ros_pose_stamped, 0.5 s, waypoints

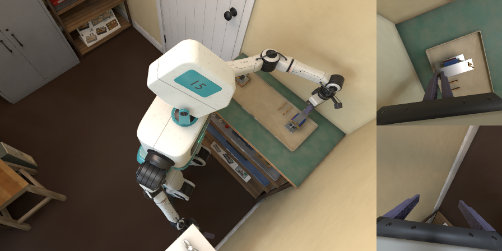R 344 -300 412, 62 14 -77, -78 11 -61, 128. L 571 466 892, 0 0 -100, -54 -84 0, 11. Base. Camera 257 -356 2038, -18 37 -91, 90 44 0
right_pose: {position: {x: 0.3443, y: -0.3004, z: 0.4117}, orientation: {x: -0.646, y: 0.684, z: -0.171, w: 0.293}}
right_gripper: {position: 0.1280}
left_pose: {position: {x: 0.5713, y: 0.4656, z: 0.8923}, orientation: {x: -0.959, y: 0.283, z: 0.000, w: 0.002}}
left_gripper: {position: 0.0106}
base: {forward: 0.0000, left: 0.0000, turn_left: 0.000}

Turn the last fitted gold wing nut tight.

right_pose: {position: {x: 0.3443, y: -0.3000, z: 0.4117}, orientation: {x: -0.646, y: 0.684, z: -0.172, w: 0.293}}
left_pose: {position: {x: 0.5719, y: 0.4648, z: 0.8923}, orientation: {x: -0.645, y: 0.764, z: -0.001, w: 0.001}}
left_gripper: {position: 0.0000}
base: {forward: -0.0002, left: 0.0000, turn_left: 0.000}
